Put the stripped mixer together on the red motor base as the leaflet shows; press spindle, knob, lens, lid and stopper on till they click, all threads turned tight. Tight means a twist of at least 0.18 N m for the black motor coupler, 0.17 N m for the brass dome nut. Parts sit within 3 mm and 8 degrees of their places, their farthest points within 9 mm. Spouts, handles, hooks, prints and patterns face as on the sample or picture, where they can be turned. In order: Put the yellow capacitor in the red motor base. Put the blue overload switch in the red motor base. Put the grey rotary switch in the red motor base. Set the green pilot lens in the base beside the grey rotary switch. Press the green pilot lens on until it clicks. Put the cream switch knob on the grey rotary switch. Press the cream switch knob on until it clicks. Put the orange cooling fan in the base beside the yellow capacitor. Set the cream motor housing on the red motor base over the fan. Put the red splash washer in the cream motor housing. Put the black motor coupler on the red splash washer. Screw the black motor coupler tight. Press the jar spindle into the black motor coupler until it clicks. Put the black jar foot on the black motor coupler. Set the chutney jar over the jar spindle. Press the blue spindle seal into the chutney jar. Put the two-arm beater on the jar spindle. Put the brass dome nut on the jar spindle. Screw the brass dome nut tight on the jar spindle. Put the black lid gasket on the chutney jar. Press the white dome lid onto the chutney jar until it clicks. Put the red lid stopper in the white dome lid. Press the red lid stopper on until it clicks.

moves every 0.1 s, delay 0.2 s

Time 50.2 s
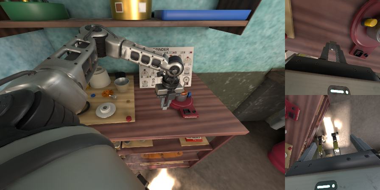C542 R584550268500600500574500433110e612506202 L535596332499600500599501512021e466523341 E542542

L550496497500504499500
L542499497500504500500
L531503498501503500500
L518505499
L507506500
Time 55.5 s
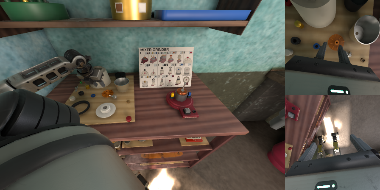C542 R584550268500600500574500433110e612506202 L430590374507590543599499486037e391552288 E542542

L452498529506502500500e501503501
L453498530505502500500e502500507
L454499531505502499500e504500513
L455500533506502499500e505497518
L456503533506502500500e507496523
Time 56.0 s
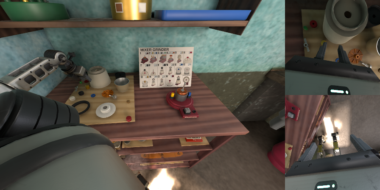C542 R584550268500600500574500433110e612506202 L405590389510585551598499482037e392553290 E542542

L459505533505502500500e510495528
L463507531505502499500e512492532
L473506524e512491528
L483503515502500501500e509494519
L492501508502500501500
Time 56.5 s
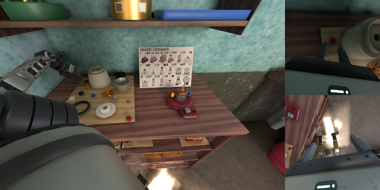C542 R584550268500600500574500433110e612506202 L384593405514580558598498479037e398550304 E542542

hold
L500500501500500500500
L501500500
hold
L501503499
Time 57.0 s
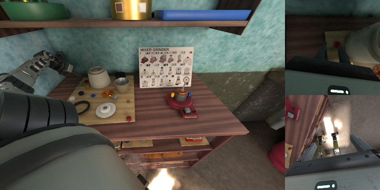C542 R584550268500600500574500433110e612506202 L382593407513580559598499478037e399549306 E542542

L500508499
L500514498
L500519497
L500521497
L500520498
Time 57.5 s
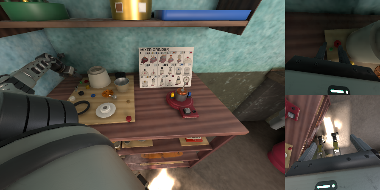C542 R584550268500600500574500433110e612506202 L382599406513580559598500478037e399551306 E542542

L500515499
L500509500500500501500
L500504501
hold
hold
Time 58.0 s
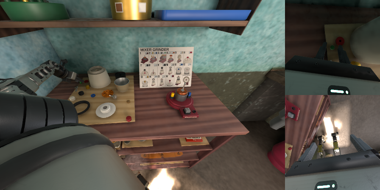C542 R584550268500600500574500433110e612506202 L382605406513580559598500479037e399553306 E542542

L500499500500500500463
hold
hold
hold
hold
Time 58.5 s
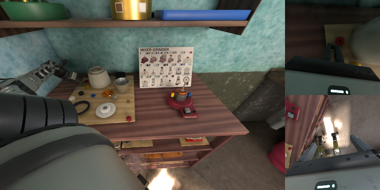C542 R584550268500600500574500433110e612506202 L382605406513580559598500479012e399552306 E542542

hold
L501496499
L504491496
L511484489499502499500
L520479481500504499500e488505475
L530479474500506500500e487508467
L537481469500507500500e488507465
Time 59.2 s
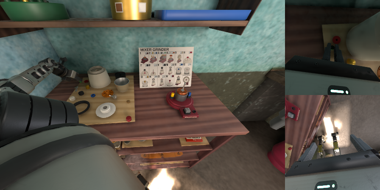C542 R584550268500600500574500433110e612506202 L388598400515580558597500475012e396553299 E542542

L543487469500508500500e491506468
L547493470500508499500e494506473
L549497471499508499500e496505477
L551498472499509499500e497503481
L552499474500509499500e498502486
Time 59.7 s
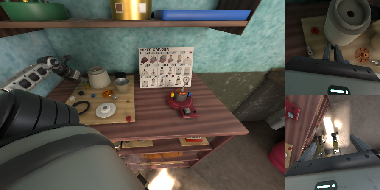C542 R584550268500600500574500433110e612506202 L409592385522580556593500463012e391556283 E542542

L553499475500509499500e499502490
L553499476499509500500e500502495
L553499477499509500500
L553499478500509499500e500499503
L553499479500509499500e501499508
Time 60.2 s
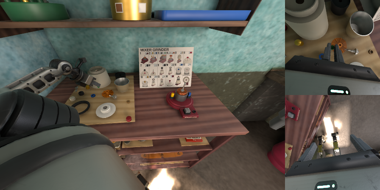C542 R584551268500600500574500433110e612506202 L437592372530580552586500449012e390557278 E542542

L553498480500509499500e502498514
L553498481500509500500e503496520
L553498481500508500500e504493525
L554498482500508500500e506490531
L554498483499509499500e510489537
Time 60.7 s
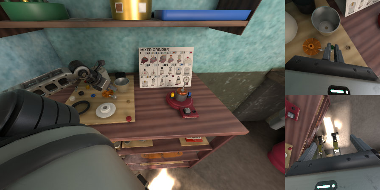C542 R584550268500600500574500433110e612506202 L465591361538580547577500436012e392555287 E542542

L554498484500509499500e514484542
L554498484500508500500e516473547
L554497484500508500500e524465551
L555498484499509500500
L555499485500509499500
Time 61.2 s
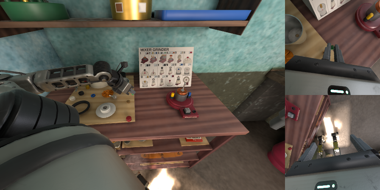C542 R584550268500600500574500433110e612506202 L494590352545580540566500425012e400543310 E542542

L555498485500508499500
L555498485500508500500
L555497486500509500500
L555498486500509499500
L555498486500508499500
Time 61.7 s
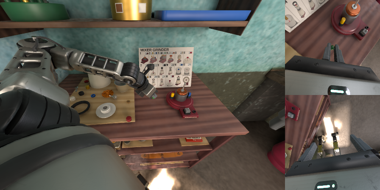C542 R584551268500600500574500433110e612506202 L526589344551580531552500415012e426528333 E542542

L555498486500508500500
L555498486500509500500
L554499487500509499500e554492506
L553503487500508499500e554495502
L550508488500508500500e551500499
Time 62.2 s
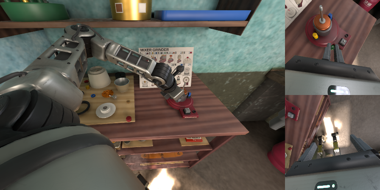C542 R584551268500600500574500433110e612506202 L553588337555580524540499408012e456522341 E542542

L541515490500507500500
L530519493500505499500
L516516496
L506510499
L501505500
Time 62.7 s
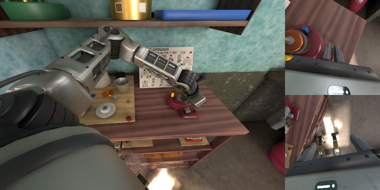C542 R584550268500600500574500433110e612506202 L572595332558580518531499405012e475525340 E542542

hold
hold
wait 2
L500502500501501501500
L499505500
L499509500
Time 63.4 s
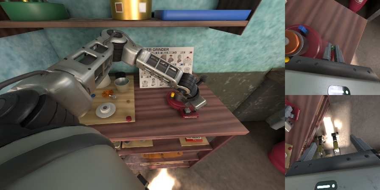C542 R584550268500600500574500433110e612506202 L572597332558580518530500405012e476526340 E542542

L499511500
L500509500
L500507500
hold
hold
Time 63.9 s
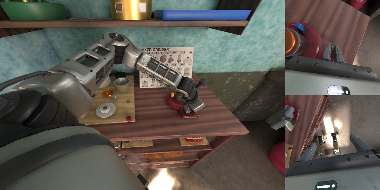C542 R584550268500600500574500433110e612506202 L572601332558580518530500405012e477529341 E542542

hold
L500501500500500501513
hold
hold
L500499500
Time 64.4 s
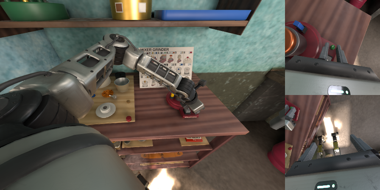C542 R584550268500600500574500433110e612506202 L572602332557580518530500405025e477529341 E542542

L500498500
L502492501
L503487501e500488499
L502489500e501491499
Le502497499
hold
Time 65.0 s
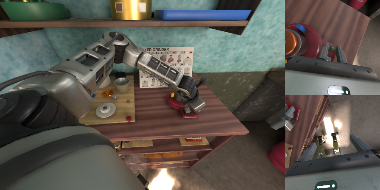C542 R584550268500600500574500433110e612506202 L573598332557580518530500404025e477526340 E542542

L500501500500500500475
hold
L500500500
hold
L500501500
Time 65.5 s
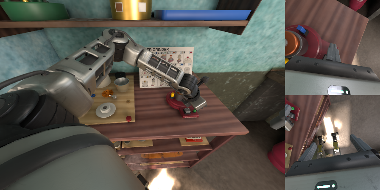C542 R584550268500600500574500433110e612506202 L573598332557580518530500405000e477526340 E542542

L500504500
L500507500
L500506500
hold
hold
L500508500
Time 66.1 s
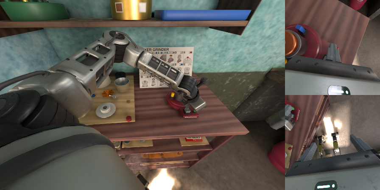C542 R584550268500600500574500433110e612506202 L573599332557580518530500405000e478527340 E542542

L500513500
L499517500
L499521500
L499521500
hold
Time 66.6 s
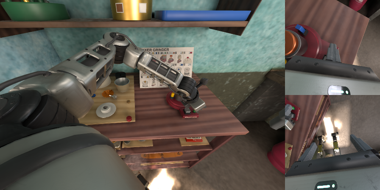C542 R584550268500600500574500433110e613506203 L574600333559579519530501404000e478529341 E542542

hold
L500509500
L499497500e501491499
L497491500e499489499
L492486501500500500540
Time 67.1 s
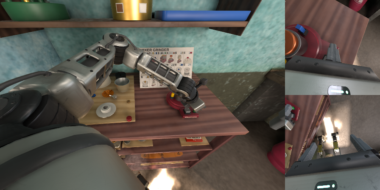C542 R584550268500600500574500433110e613506202 L573599332558579518530501405000e477527341 E542542

L478483503500500500540
L466482506500500501536
L454487508
L447494508499500501500e446496499
L444499509499500501500e442500495
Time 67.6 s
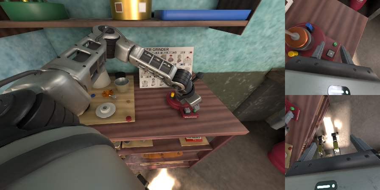C542 R584550268500600500574500433110e612506202 L562592334557580518530501405051e462523342 E542542

L444502509e441504490
L444503509500500502500e439513485
L444502509e438520479
L443502509e438522471
L442503510500500501500e440522463
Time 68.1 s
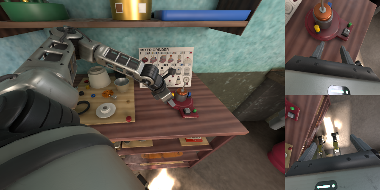C542 R584551268500600500574500433110e612506202 L529592339555582518530501405051e429528335 E542542

L443503509499500502500e445525458
L444502509e451525453
L444502508e458525449
L444502509500500502500e465526448
L443502509
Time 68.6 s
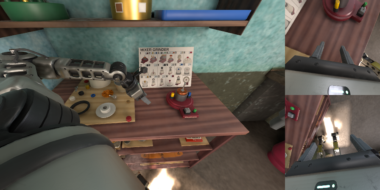C542 R584550268500600500574500433110e612506202 L502593343554582517530500405051e401540312 E542542

L443503509
L443503509499500502500
L443502510e490511463
L444502510e493511466
L444502509500500501500e496508472
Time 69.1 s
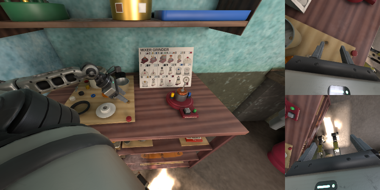C542 R584551268500600500574500433110e612507202 L472594348552584516530500405051e390549287 E542542

L444502509500500502500e497504478
L443503509e498502483
L443504510500500502500e499502489
L444504509e500502494
L444504509499500502500e500500499
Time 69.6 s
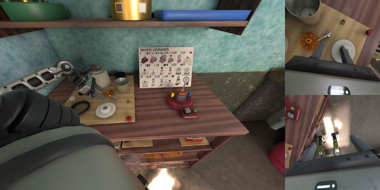C542 R584550268500600500574500433110e612506202 L438595353550585516530501405051e389552276 E542542

L444504509e500498503
L444505509e500497507
L444504509500500501500e500495511
L446504509500500502500e501495516
L451504509e502495518
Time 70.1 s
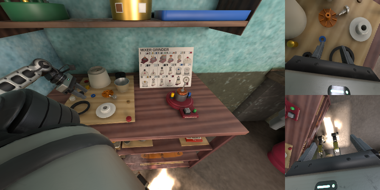C542 R584551268500600500574500433110e612506202 L411597358549586516530500405051e389551278 E542542

L463503507e502495516
L476502504e502498511
L489501502
hold
hold
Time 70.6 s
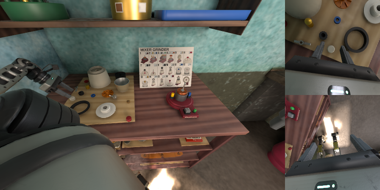C542 R584550268500600500574500433110e612506202 L391598361548586516530500405051e390550285 E542542

L500500500500500501500
L500501500
L500504500
L500509499499500500500
L500515499499499501500
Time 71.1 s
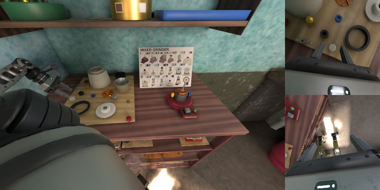C542 R584550268500600500574500433110e612506202 L391599361548587515530501405051e390550285 E542542

L500519499
L500517499
L499511499
L500505500
L500502500
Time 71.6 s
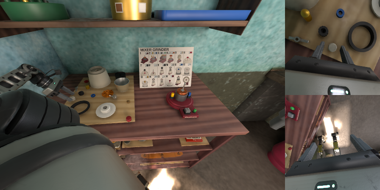C542 R584550268500600500574500433110e612506202 L391606360547587515531500405051e390552285 E542542

hold
L500500500500500500460
L500500500500500500460
L500500500500500500466
hold
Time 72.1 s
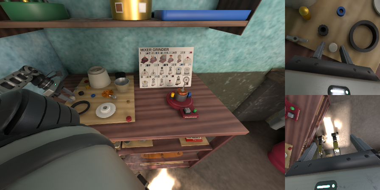C542 R584550268500600500574500433110e612506202 L391607360547587515531500405028e390552285 E542542

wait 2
L501495500
L504490499
L514484497500501500500
L525480496e497499489
L537482494500502500500e498502485
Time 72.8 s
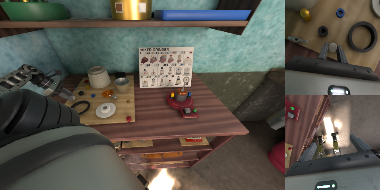C542 R584550268500600500574500433110e612506202 L394603360547587515530500405028e390551283 E542542

L547487492500502499500
L552492491500502499500
L553494491499503499500
L553495491499503499500e500501497
L553495491500502499500e501504500
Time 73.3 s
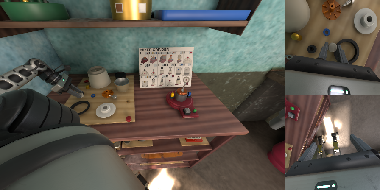C542 R584550268500600500574500433110e612506202 L415597356547587514527500404028e389551277 E542542

L553495491500502499500
L552495491500503500500
L552496491500503500500e501497513
L553497491500503499500e502498516
L553497492500502499500e503498520
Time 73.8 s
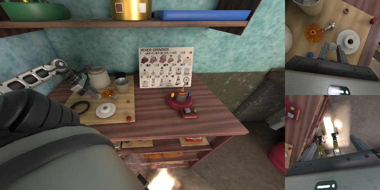C542 R584551268500600500574500433110e612507202 L443595351548587511523500403028e389550280 E542542

L552497492500502500500
L552498491500502500500
L552498491500503499500
L552497491e513489537
L553498491500502500500e518489542
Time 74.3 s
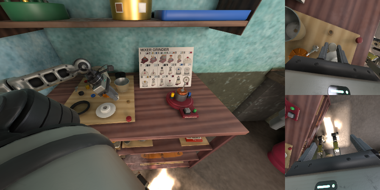C542 R584550268500600500574500433110e612506202 L471593347548587509518500402028e392546295 E542542

L553497491500502500500
L552497492500503499500
L552498491
L552498491500502500500
L553497491500502500500
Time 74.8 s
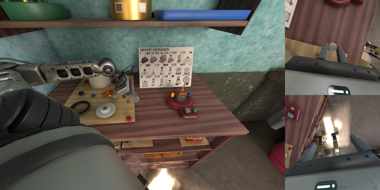C542 R584550268500600500574500433110e612506202 L499592342549587507514500401028e406537318 E542542

L553497492500503499500
L552498491e550481530
L552497491500502499500
L552497492500502500500
L553498491500503500500
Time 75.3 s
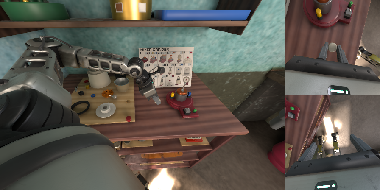C542 R584550268500600500574500433110e612506202 L527590337550587505510500400028e433526336 E542542

L552498491
L550498491501502499500
L542501493500502499500
L532504495500502499500e533499501
L518506497
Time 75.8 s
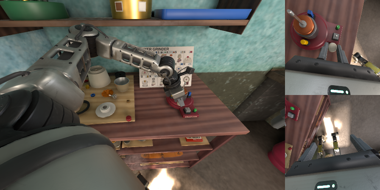C542 R584550268500600500574500433110e612506202 L555589332550587503506500400028e460523342 E542542

L508505499
L501504500
hold
hold
L500500500
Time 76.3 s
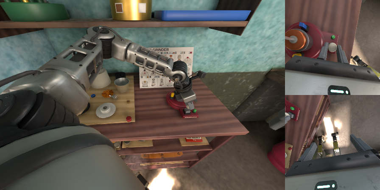C542 R584551268500600500574500433110e612506202 L562593331550586502504500400028e466524342 E542542

hold
L500502500
L500504500500500501500
L501506500
L501508500
L500509500
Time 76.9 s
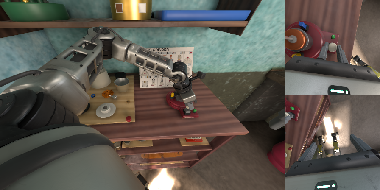C542 R584551268500600500574500433110e612506202 L562594331550587502504500400028e467525342 E542542

L499509500
L499507500
L500505501
hold
L500501500
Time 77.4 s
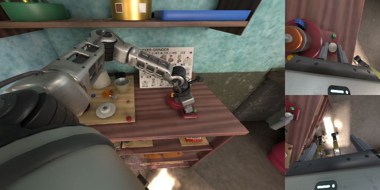C542 R584551268500600500574500433110e612506202 L562598331550587502504500400028e467527342 E542542

hold
hold
L500501500500500500512
hold
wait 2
L500497500
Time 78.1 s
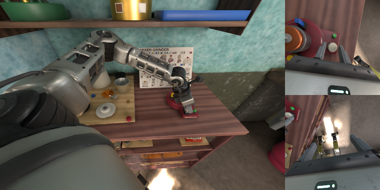C542 R584551268500600500574500433110e612506202 L562598331550587502504500400040e467527342 E542542

L500492500
L502489500
L503488500
L503491500
L502496500
hold
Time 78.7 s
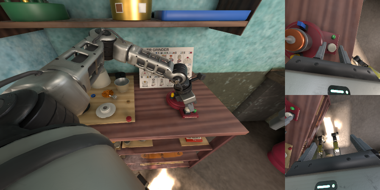C542 R584551268500600500574500433110e612506202 L562594331550587502504500400040e467525342 E542542

hold
L500500500500500500460
hold
hold
hold
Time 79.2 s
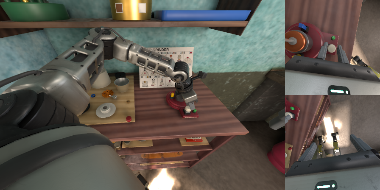C542 R584551268500600500574500433110e612506202 L563593331550587502504500400001e467525342 E542542

L500502500
L500506500
L500507500
L500504500
hold
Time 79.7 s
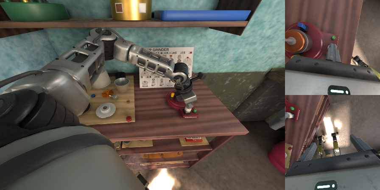C542 R584551268500600500574500433110e612506202 L563595331550587502504500400000e468526342 E542542

hold
L500508500
L500513500
L499517500
L499521500
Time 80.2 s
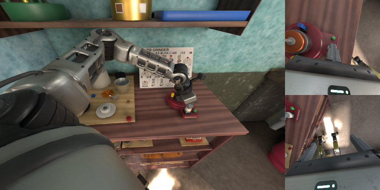C542 R584551268500600500574500433110e613507203 L563595331551586502504500400000e468526342 E542542

L499521500e505505500
Le505505500
hold
hold
L499509501
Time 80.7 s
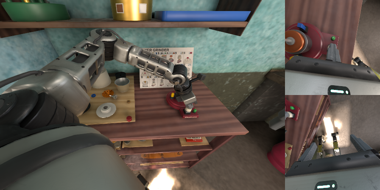C542 R584551268500600500574500433110e613507203 L564595331552585503504500400000e468526342 E542542

L498497501
L498492501
L494488502500500500540
L482488506500499500540
L470489511500498500536e469493499
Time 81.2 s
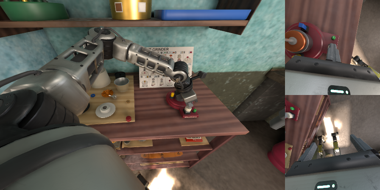C542 R584550268500600500574500433110e612506202 L562592331550587502504500400006e466524342 E542542

L459493515500497500500
L452496517500497500500
L449498518500497500500
L448499519500497501500
L448500518500497501500
